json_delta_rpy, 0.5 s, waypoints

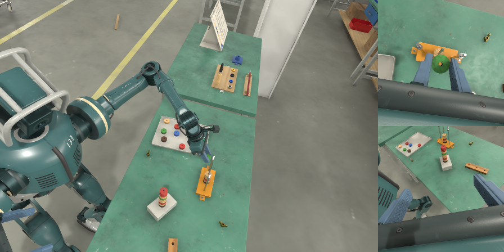R 303 -199 354, 29 81 -50, 95 -31 4, 110. L 528 388 199, 49 15 -86, 28 -96 0, 31. Base. Camera 683 -264 1045, -26 64 -72, 86 50 14

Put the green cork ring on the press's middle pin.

{"left": {"position": {"x": 27.2, "y": 7.0, "z": -5.0}, "grip": 0.01}}
